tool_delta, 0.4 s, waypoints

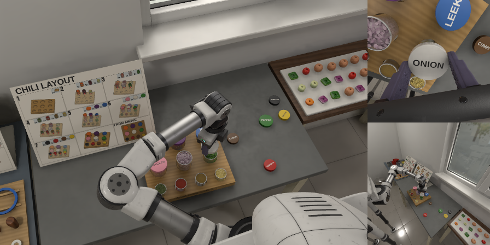R 117 1055 594, 0 100 0, 55 0 84, 58. Base. Camera 1165, 2 84 54, 100 -3 0

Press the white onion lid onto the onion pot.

R556432491501501500490 B500500500
